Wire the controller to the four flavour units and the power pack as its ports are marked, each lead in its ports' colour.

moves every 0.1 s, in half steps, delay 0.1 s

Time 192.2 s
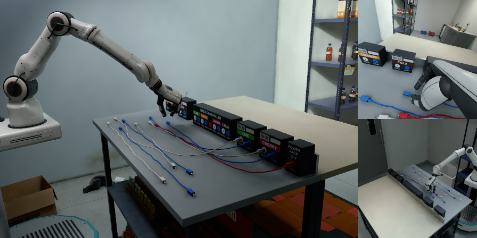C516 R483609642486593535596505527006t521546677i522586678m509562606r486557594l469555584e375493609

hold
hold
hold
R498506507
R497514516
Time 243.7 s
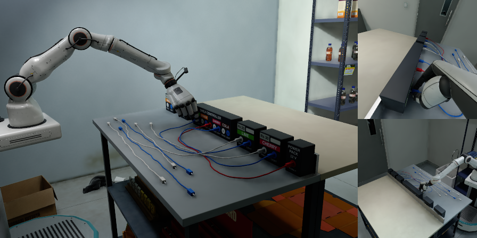C516 R516612632533593517536504407000t518556675i523584679m510564589r486561579l469559572e388509629

R508498510
hold
hold
hold
R502500506t503507498i502489497
R498498501t500501500i500499500
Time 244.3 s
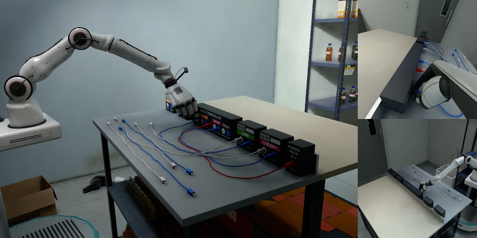C516 R517612632533593517536504407000t518556675i523584679m510564589r486561579l469559572e388509629

R498498501500498500500t500499500i500501500
R498498501t500499500i500501500
R490500497t500498499i500501499
R480502492t500498500
R475500490i500501500
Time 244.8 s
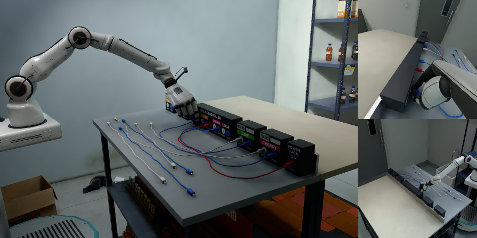C516 R516612632533593518537504407000t518554675i523586679m510564589r486561579l469559572e387507628

R476502492
R483510494
R490518495t501499500m500500503r500499502l500499502
R495512498t502497501i499499500m500495506r500500505l501496504
Rt503497501i499498499m499499508r500499507l500499506
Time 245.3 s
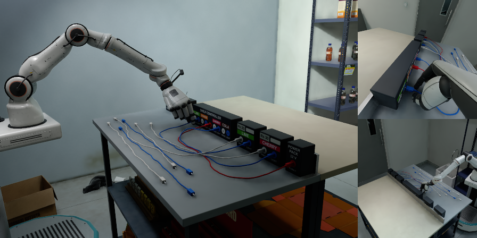C516 R511615629533593518537504407002t518552675i523587679m510564590r486561581l468559573e385505627

Rt503497501m499497507r500495507l501499504
Rm499501510r500496506l500501505
Rt501501501i500497500m500500509r500498507l502498507
Rt500504500i500495500
hold
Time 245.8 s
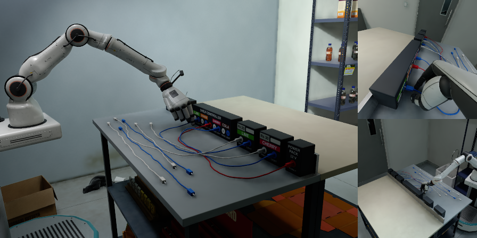C516 R511615629533593518537504407002t521549677i522584678m509561604r486557592l470556583e385505627

Rt500505500i500495500l500500501
Rt500504500i500495500
Ri501495500
Rt500504500i500496500
Rt501504499i501495498
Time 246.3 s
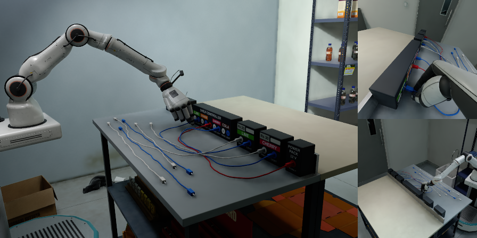C516 R511615629533593518537504407000t521554677i523578679m509561605r486557594l470555585e385505627

Rt501510497i502489496m500500496r500501497l501501497
Rt502515495i503483494m500499495r500500496l501501496
Rr500500496
Rt502515495m500500495r500500496l501501496
Ri503484494m500500495r500500496
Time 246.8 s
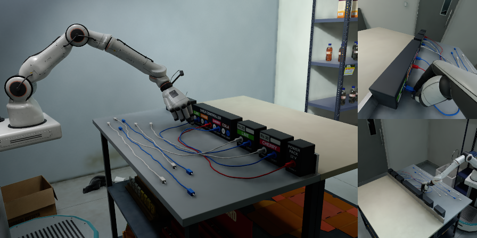C516 R511615629533593518537504407000t521556677i523576679m509561601r486557590l470556581e385505627

Rr500501496l501501497
Rt502516495i503483494m500500496r500501496l500501497
Rt502519494i503480493m500500496r500501496l500500497
R501494502t502520493i503480492m500500496r500501496l500501497
R503492501m500501496r499501496l500501497
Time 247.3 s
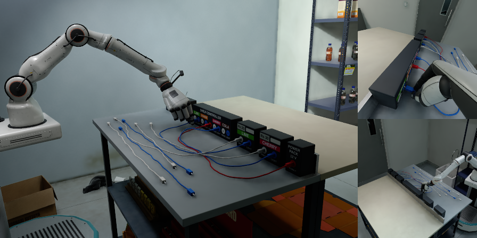C516 R511615629533593518537504407000t521556677i523576679m509561593r486558584l470558576e385505627

R503488503l500501497
R505486507m500502498r499502498l500501498
R508488510
R511490511
R511492513
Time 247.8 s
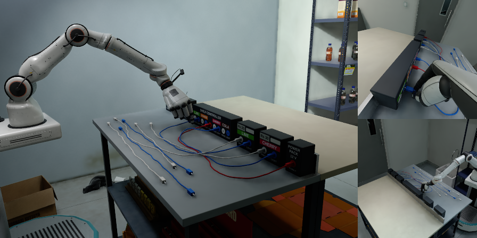C516 R511614630533593517536504407000t520558676i523577679m509563590r486560580l469559573e385505628

R512492515
R513490517
R511490519
R513490517
R513492512
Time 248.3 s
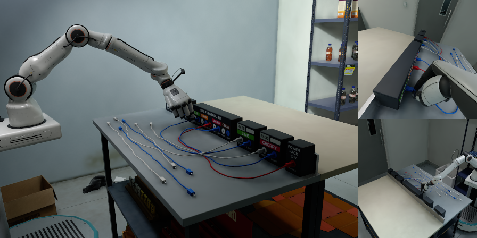C516 R512613631532593517536504407000t520559676i523579679m509563590r485560580l469560573e385506628

R517492511
R517494511
R516494513
R515490518
R516488520
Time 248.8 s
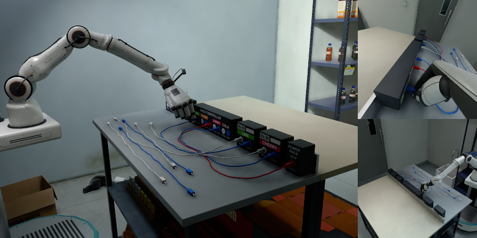C516 R513614631532593517536505407000t519559676i523579679m509563590r485560580l469560573e386507628

R516488520
hold
R517488517
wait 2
R507494508t504513495i504478492l500500501
R498496501t504503498i502490496m500501504r500498503l500500503
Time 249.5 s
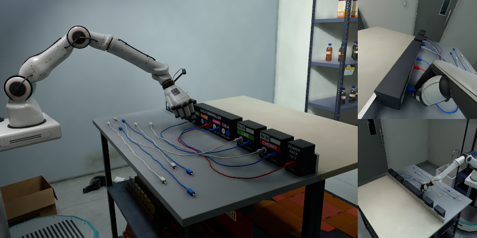C516 R513614631532593516535505406000t519560675i523580679m509563590r485560580l469560573e386507629

R496498500t503491500i500503498m500496509r500498509l502496507
Rt502488501i499508499m500499508r500497512l502496510
Rt501487502r500499509l501497508
R501492502t500493501i499507500m500500503r500500506l500499505
R505480507m500500503l500500502
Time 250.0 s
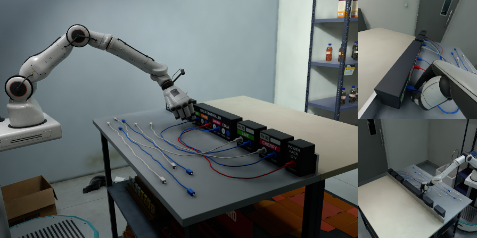C516 R512614631533593518537504407006t522547677i522586678m509562599r486557592l470555583e385505628

R506466511500498500500i500501500m500500503
R493456505500492500500i500499500m499500503
R474452495503484501500i500496500m499500503
R458454490505476502500i500498500
R452460490508470504500m500500502
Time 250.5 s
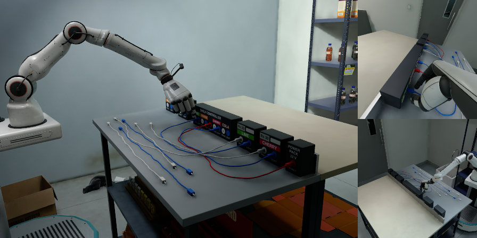C516 R510604632531593521545506411007t522546676i522587678m509562604r486557594l470555585e379497625

R449470489511466507500
R450478491512466508500
R454484492509468507500
R457490495507470508500m499500500
R461494498505470507500
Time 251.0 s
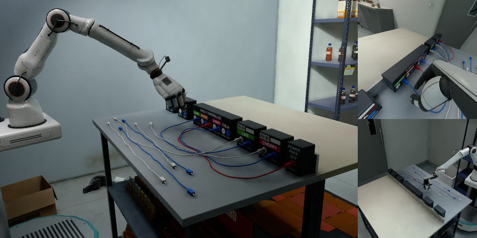C516 R496598631517592536569515429007t522546676i522586678m509561605r486557594l470555585e367487617

R463496497504472505500
R463496497503472503500i501500500
R461498499503470503500
R460502500501470502500
R461502499499472498500
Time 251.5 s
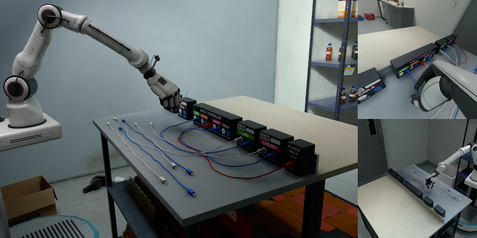C516 R486597631503591541585520451007t522546676i523586678m508562605r486557594l470555585e362483613

R460502502499472496500
R461504504499472496500
R463506503498474494500
R465506503499476492500
R465506503499478492500
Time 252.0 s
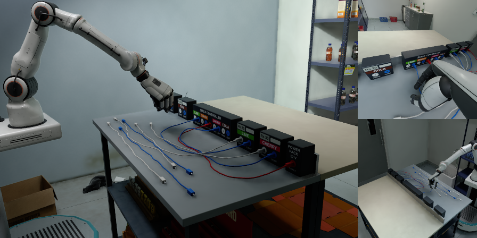C516 R475599632497592539595514473006t522546676i523586678m508562605r486557594l470555585e357480611

R465508504500478494500
R466510506500478494500
R466514506500478494500
R463518510500478494500
R464522511500478494500
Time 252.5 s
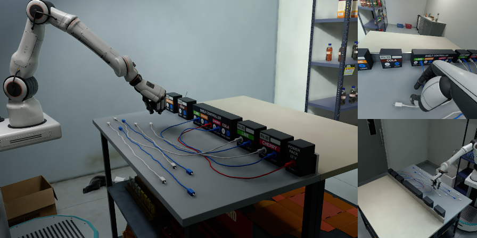C516 R467602633496592538599508492007t522546676i523586678m508562605r486557594l470555585e354479610

R469526514500480496500
R474530516501484497500
R480528516502490499500
R488522513500496500500
R495512508
